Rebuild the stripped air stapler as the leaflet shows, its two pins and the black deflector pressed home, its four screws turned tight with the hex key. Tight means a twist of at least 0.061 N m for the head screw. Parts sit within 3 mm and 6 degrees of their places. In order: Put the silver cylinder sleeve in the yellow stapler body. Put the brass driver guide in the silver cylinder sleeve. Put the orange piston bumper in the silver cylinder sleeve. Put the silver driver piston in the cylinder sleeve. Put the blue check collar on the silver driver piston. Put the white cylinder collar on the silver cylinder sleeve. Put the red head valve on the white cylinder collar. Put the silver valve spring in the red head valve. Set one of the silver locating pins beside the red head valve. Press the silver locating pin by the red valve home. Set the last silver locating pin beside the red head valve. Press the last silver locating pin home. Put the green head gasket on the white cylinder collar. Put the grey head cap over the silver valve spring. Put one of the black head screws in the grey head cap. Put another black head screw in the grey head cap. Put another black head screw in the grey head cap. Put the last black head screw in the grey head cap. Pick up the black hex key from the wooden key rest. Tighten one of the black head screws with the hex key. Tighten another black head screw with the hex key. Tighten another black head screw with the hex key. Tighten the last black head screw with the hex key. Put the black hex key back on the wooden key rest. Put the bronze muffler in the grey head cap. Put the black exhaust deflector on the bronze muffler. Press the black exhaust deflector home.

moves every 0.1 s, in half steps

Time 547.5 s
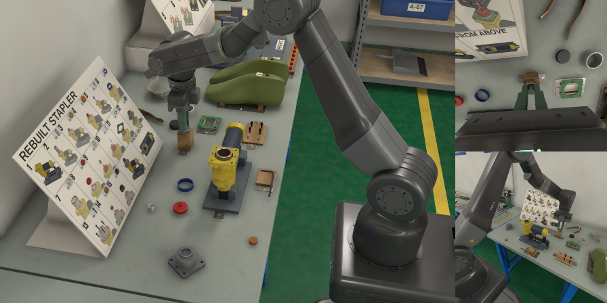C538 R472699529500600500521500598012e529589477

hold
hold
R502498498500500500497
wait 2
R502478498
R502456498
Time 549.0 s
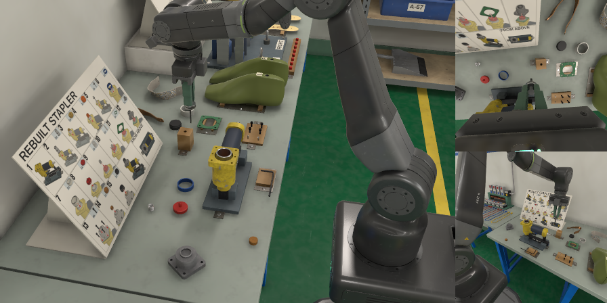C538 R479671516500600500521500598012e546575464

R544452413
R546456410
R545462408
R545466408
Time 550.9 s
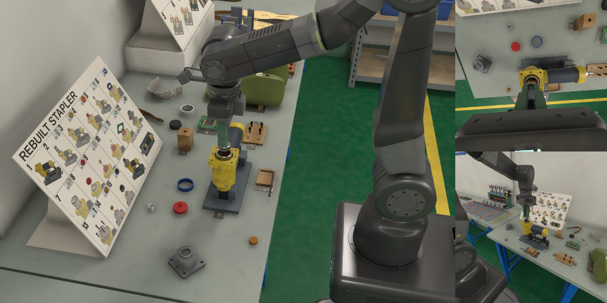C538 R499671475500600500521500598012e572564444

hold
hold
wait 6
R500506500
R500512500
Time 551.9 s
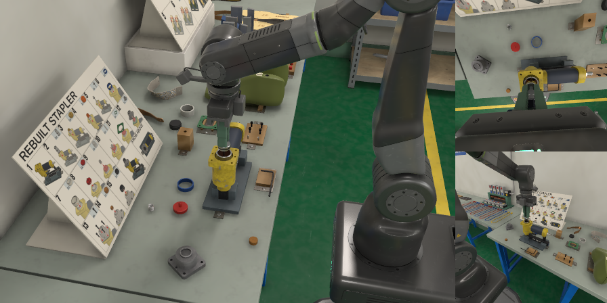C538 R499672475500600500521500598012e572564445

R500516500
R502518500
R502520500
R500520500
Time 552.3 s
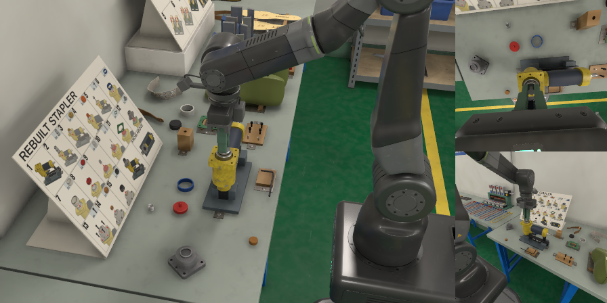C538 R499675475500600500521500598012e569565445

R500514500
R502504500
hold
hold
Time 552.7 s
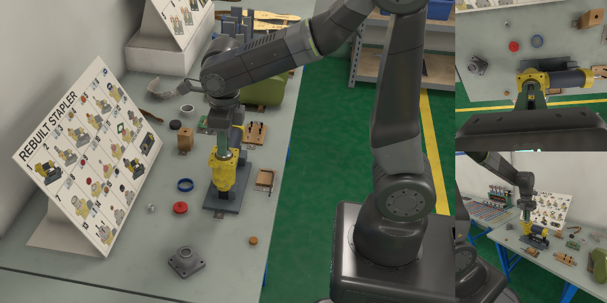C538 R499678475500600500521500598012e568565445

R502500500500500500509
hold
hold
hold
hold
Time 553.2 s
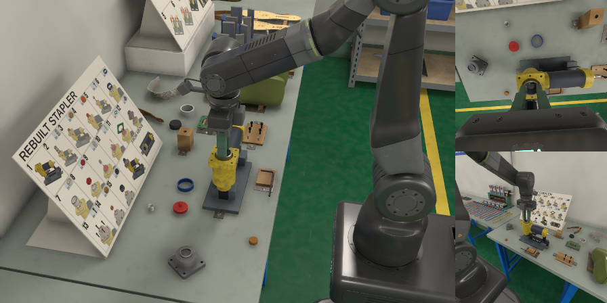C538 R499678475500600500521500598021e568565445

hold
hold
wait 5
R500482500500502500500
R496466501500504500500
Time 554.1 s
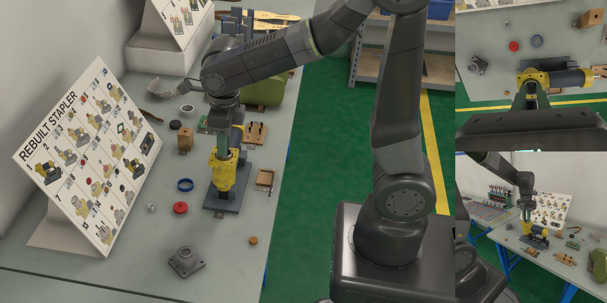C538 R499676475500600500521500598021e569565445

R482468510500512500500
R462484521500520500539
R443510531500536500500
R432532535500550500500
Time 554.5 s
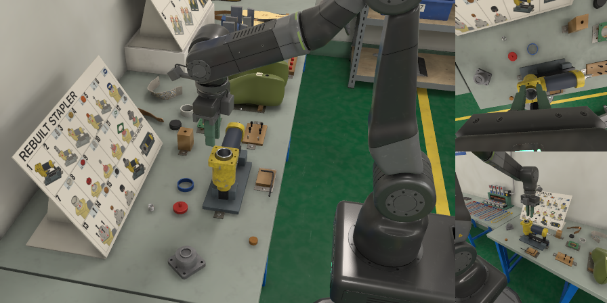C538 R491673479500600500537500593021e563566447

R435550533500558500500
R447562528500562502500
R460572523500564502500
R467578517500562502500
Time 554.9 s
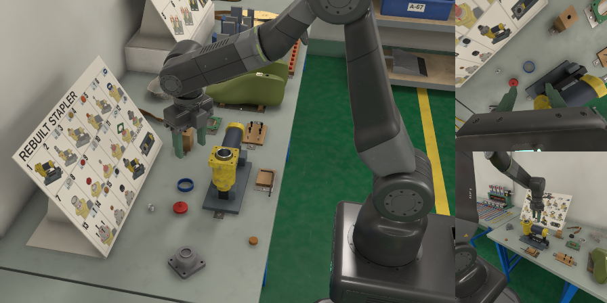C538 R479687486500600500575500566060e545573452

R478584511500556502500
R487582507500550500500
R495564505500536500500
R498544502500520502500
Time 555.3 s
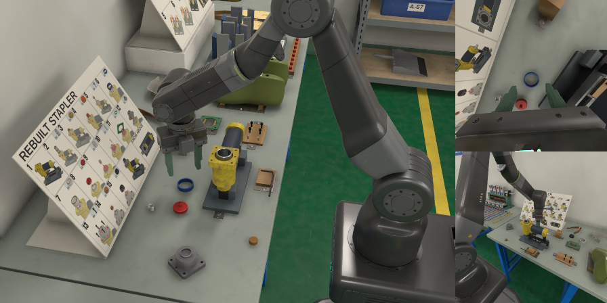C538 R475703488501600499593500536060e533581456

R502522500500508502500
hold
hold
hold
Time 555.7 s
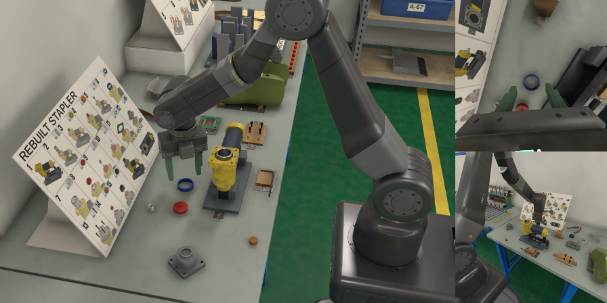C538 R475707488500600500595500531060e531582457

R502516500
R504532499
R504536499
R502530500
